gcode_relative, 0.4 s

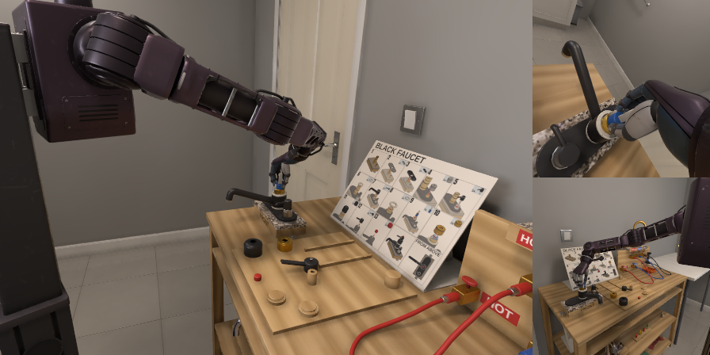R 565 -36 133, -1 3 -100, -8 100 4, 18, tips 13 25 104, 18 55 105, 3 56 105, -11 51 102, -23 52 92. Base. Camera -127 -720 474, 64 70 -31, 74 -67 3

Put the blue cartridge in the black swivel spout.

G91 G1 X-0.5 Y-0.4 Z-5.0 A0.0 B0.0 C0.0 S3.3
